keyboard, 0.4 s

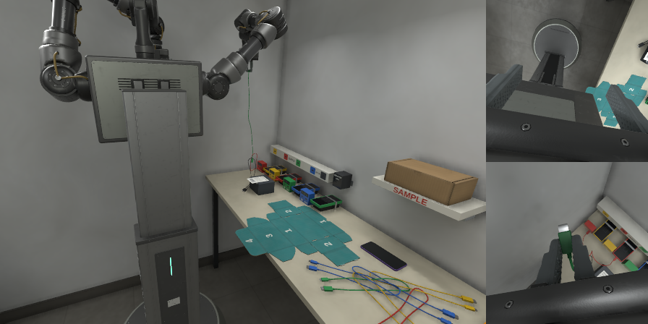R 36 -48 1572, 7 81 58, 99 0 -13, 15. L -383 13 1159, 0 100 0, 90 0 43, 110. Base. Camera 653, 1 32 95, 100 -3 0

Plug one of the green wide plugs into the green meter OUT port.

R> a1 f1 x15
